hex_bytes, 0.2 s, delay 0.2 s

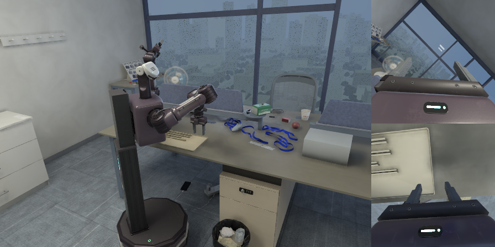R 59 754 1665, 1 100 0, 86 0 -50, 60. L -221 180 2008, 21 -30 93, 66 -65 -36, 110. Base. Camera 1179, -2 38 93, 100 5 0

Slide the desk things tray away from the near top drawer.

7F97FB7EE7FE80A8052FB7FD800803800800800000800800800
